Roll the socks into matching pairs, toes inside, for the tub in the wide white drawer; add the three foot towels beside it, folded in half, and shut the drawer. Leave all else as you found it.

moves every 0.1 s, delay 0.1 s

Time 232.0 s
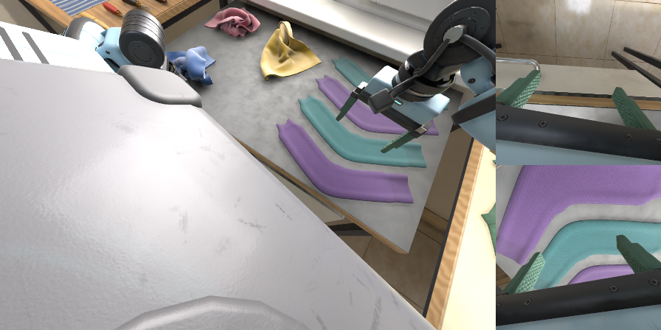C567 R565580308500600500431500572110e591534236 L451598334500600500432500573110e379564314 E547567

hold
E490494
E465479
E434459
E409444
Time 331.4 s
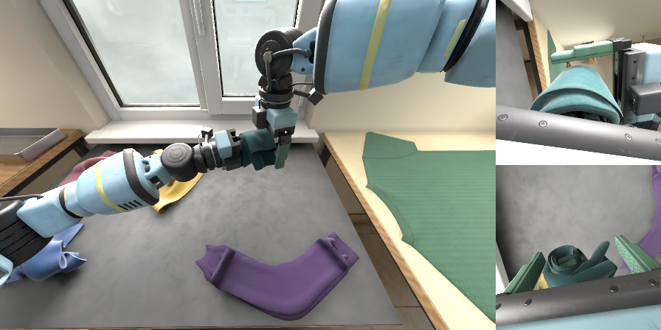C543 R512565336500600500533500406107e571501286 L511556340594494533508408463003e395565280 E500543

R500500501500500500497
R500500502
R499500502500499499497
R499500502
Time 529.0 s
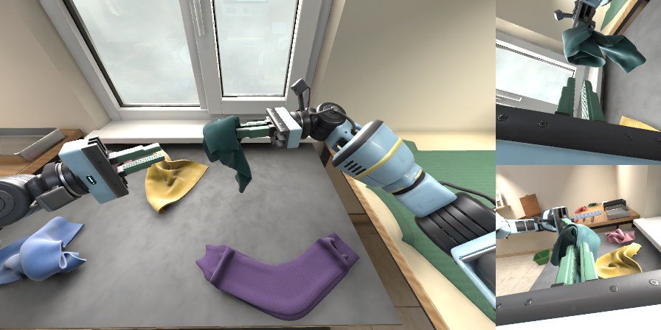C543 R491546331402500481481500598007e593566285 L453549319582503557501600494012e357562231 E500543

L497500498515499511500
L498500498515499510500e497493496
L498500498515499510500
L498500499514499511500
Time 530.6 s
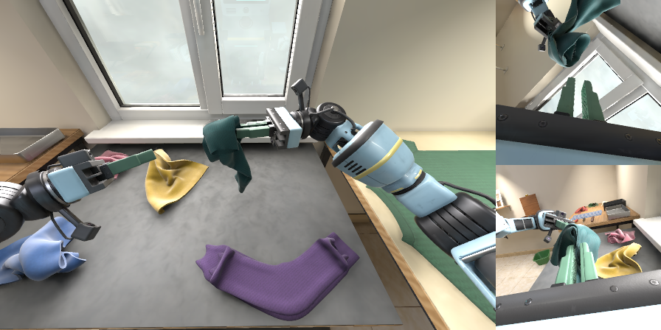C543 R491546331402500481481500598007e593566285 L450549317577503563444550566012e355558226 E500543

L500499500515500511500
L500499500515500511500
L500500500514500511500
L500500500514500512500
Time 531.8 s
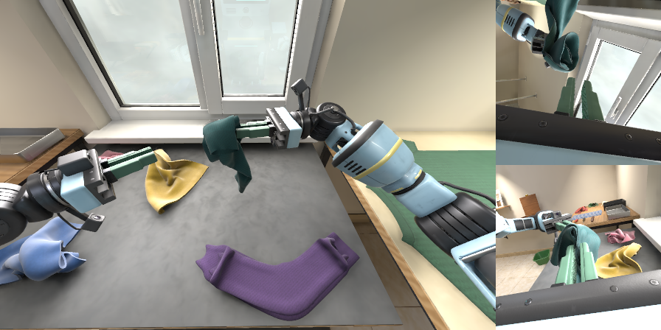C543 R491546331402500481481500598007e593566285 L450549317577502564436503577012e355558226 E500543

L501499500512500510500
L501500501514500511500
L501500501515500511500
L501499501515500512500
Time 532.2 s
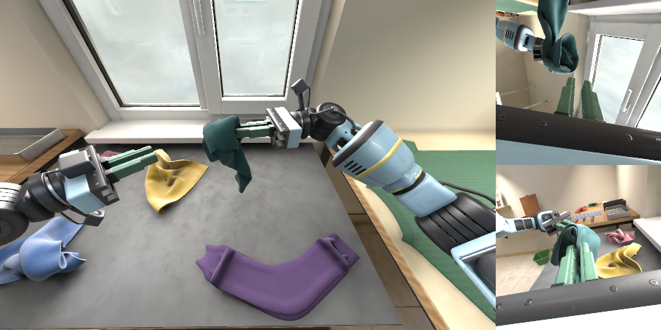C543 R491546331402500481481500598007e593566285 L450548317577501564437482575012e356558226 E500543

L502500501514500512500
L502500502514500511500
L502499502514500511500
L502499502514500512500
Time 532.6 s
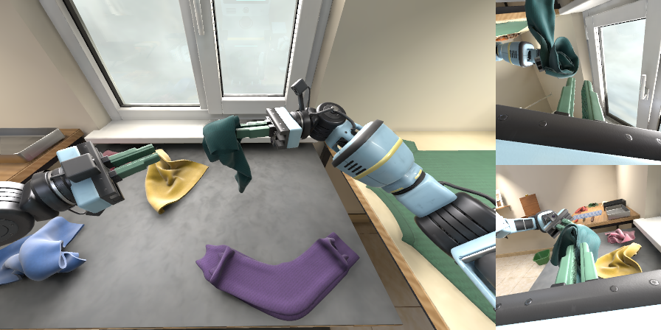C543 R491546331402500481481500598007e593566285 L451548318576501565443455568012e356559227 E500543

L502500501514500512500
L502500502515500511500
L502500502515500511500
L502500503514500512500
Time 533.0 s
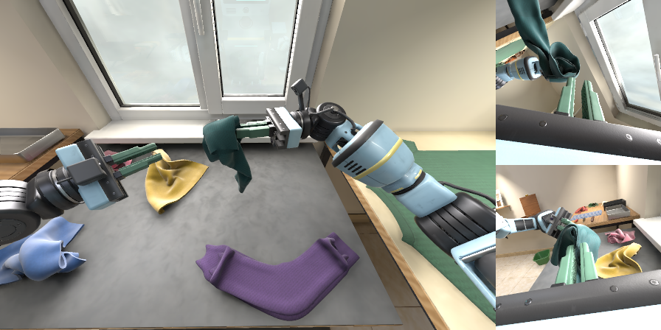C543 R491546331402500481481500598007e593566285 L452548319576500565455429553012e356559229 E500543

L503499503514500512500
L503499503514500511500
L503500502514500511500
L503500502514500512500
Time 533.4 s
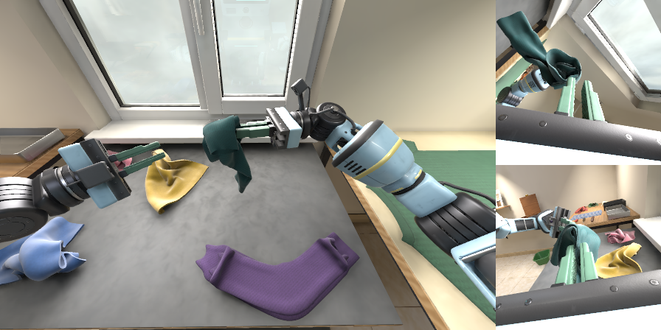C543 R491546331402500481481500598007e593566285 L453548320576500565467414538012e357559231 E500543

L503499503514500512500
L504499504514500511500
L504500503515501511500
L504500503515501512500
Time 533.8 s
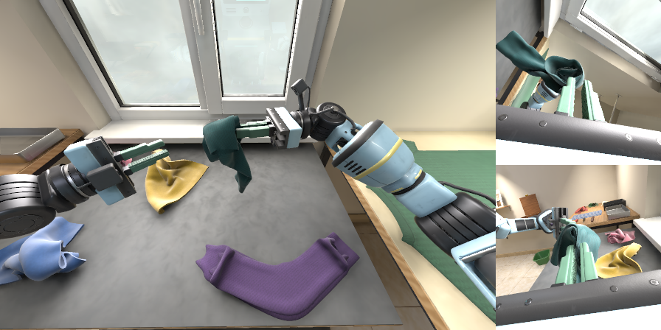C543 R491546331402500481481500598007e593566285 L455548321577499564484403518012e357559233 E500543

L504499503514500512500
L504499503514500511500
L504499504514500511500
L504499504514500511500
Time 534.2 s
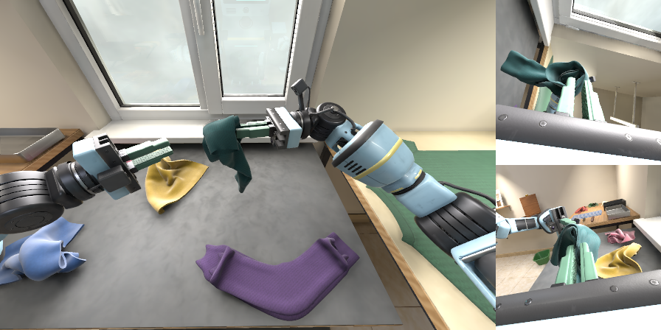C543 R491546331402500481481500598007e593566285 L456547322577499564502400496012e358558236 E500543

L504499503514500511500
L504499503515500511500
L505499503515500512500
L505500503514500512500
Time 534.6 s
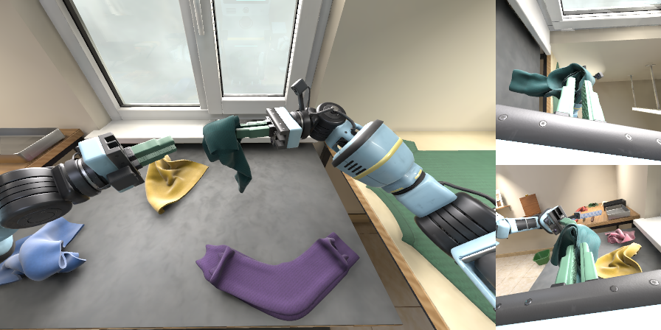C543 R491546331402500481481500598007e593566285 L458547324577498563519405474012e359558238 E500543

L504499504514500511500
L504499504514500511500
L504499503514500511500
L504499503515500511500
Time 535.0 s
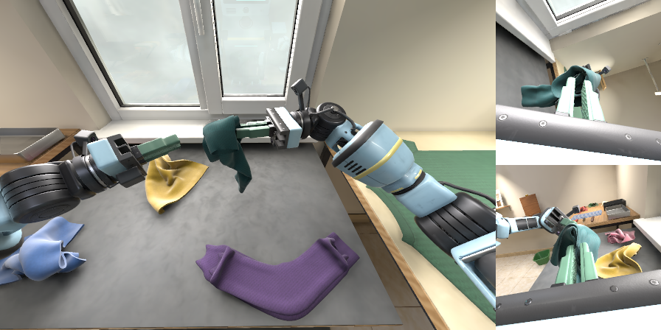C543 R491546331402500481481500598007e593566285 L460546326578498563536420453012e360557242 E500543

L504499503515500511500
L504500502514500511500
L503499502514500512500
L503499503515500512500
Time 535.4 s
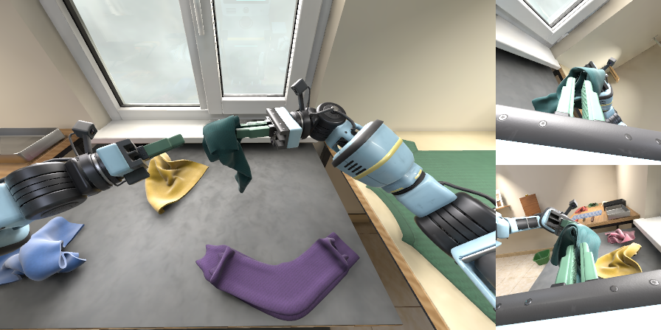C543 R491546331402500481481500598007e593566285 L462546327578498563548437439012e360557244 E500543

L503499503515499511500
L503500502514499511500
L502499501514500511500
L502499502514500511500
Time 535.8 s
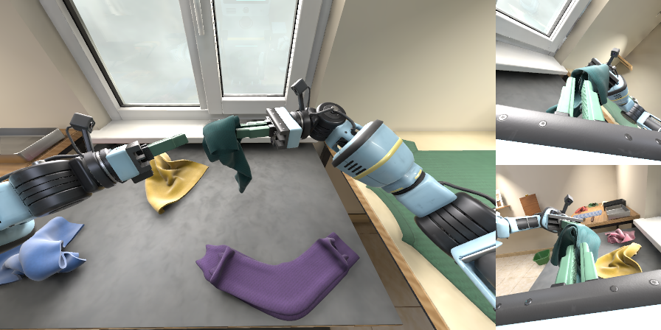C543 R491546331402500481481500598007e593566285 L463545328578497563558465427012e361555246 E500543

L502500502515499511500
L502499501515499511500
L501499501514499511500
L501499501510500508500
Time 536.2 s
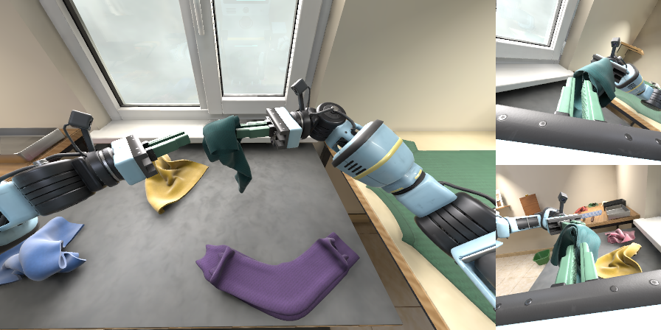C543 R491546331402500481481500598007e593566285 L464545329577497563563492423012e361555247 E500543

L501500501506500505500
L500500500504500503500
hold
L500500500
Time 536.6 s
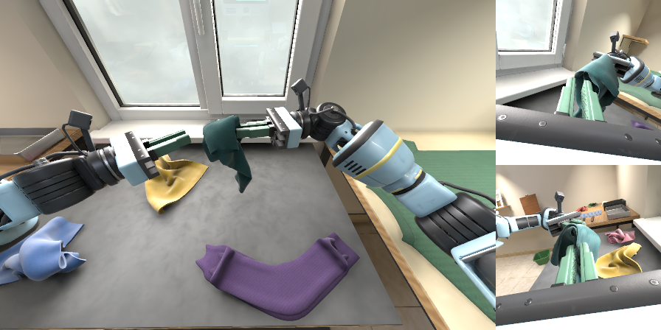C543 R491546331402500481481500598007e594566285 L464545329578497563563501422012e361554247 E500543

hold
L500500500500500499507
L501501499500502498500
L502503499501504498517
L502504499502506496500
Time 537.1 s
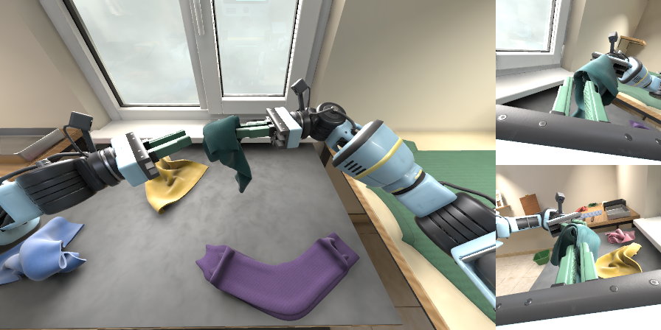C543 R491546331402500481481500598007e593566285 L464545329579495561561500421026e361555247 E500543

L503506498502508494518
L504507497503510493500
L504507497503511493521e504505505
L503507497503511493500e505504507
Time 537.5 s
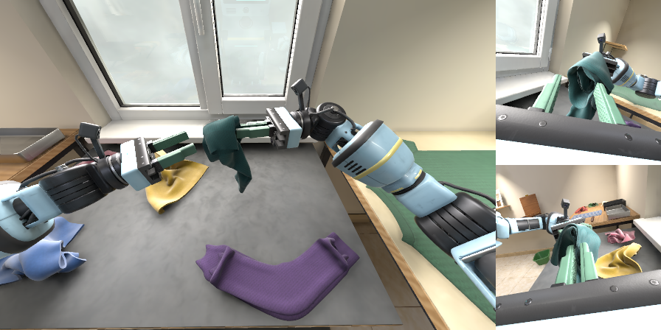C543 R491546331402500481481500598007e593566285 L466548328585486550550498414057e363559248 E500543

L503506496504511493520
L504508496503512493500
L504507497503512493517
L503507497503510493500
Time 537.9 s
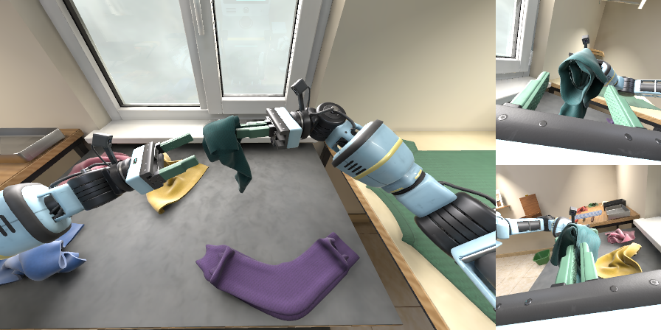C543 R491546331402500481481500598007e594566285 L468551326591473531532498405099e366563252 E500543

L502506497502509494507
L502505498502507495500
L502503498502505497500
L501502499501503498500
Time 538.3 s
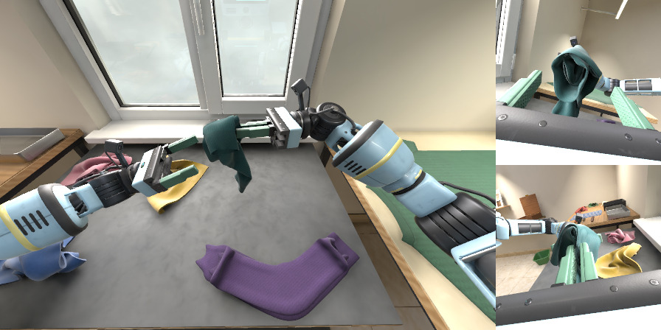C543 R491546331402500481481500598007e593566285 L468554325591466521522499403106e369566255 E500543

hold
hold
hold
L503498501
L508496502
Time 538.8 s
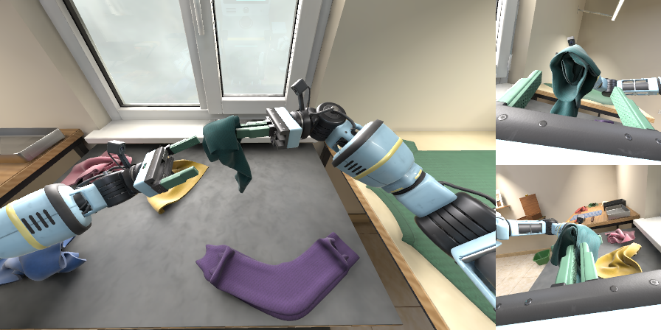C543 R491546331402500481481500598007e593566285 L469554325591464519521500402106e370566256 E500543

L515494503
L520493504
L521492505e510499514
L521491505500500501500
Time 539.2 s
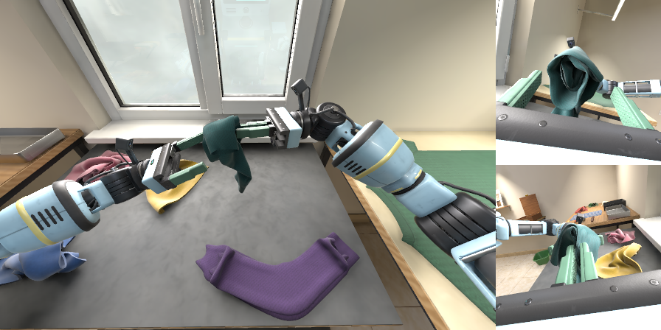C543 R491546331402500481481500598007e593566285 L476551327591464519520500402106e374567261 E500543

L521491505
L521493504
L516494503
L510496502
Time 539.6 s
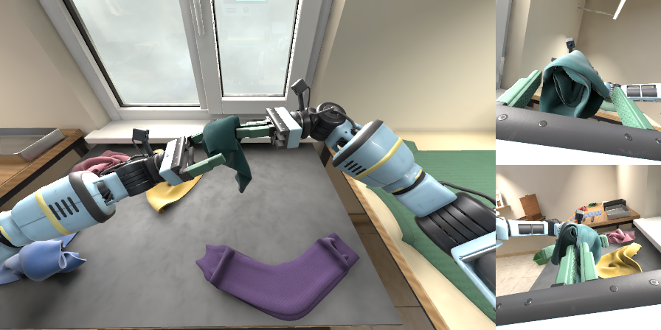C543 R491546331402500481481500598007e593566285 L484548329592465519520500402106e378567265 E500543

L505498501
hold
hold
L500500500500500500484
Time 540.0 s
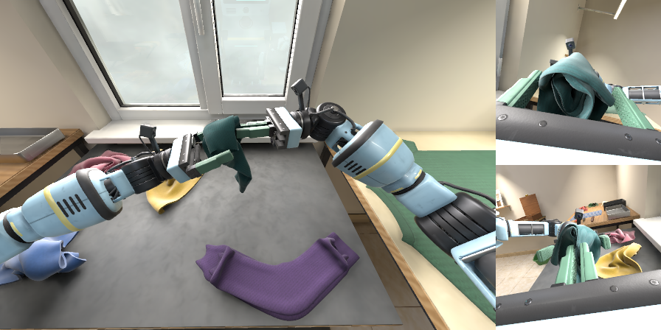C543 R491546331402500481481500598007e593566285 L487547329592465519521500402106e379568267 E500543

hold
L500500501
hold
hold
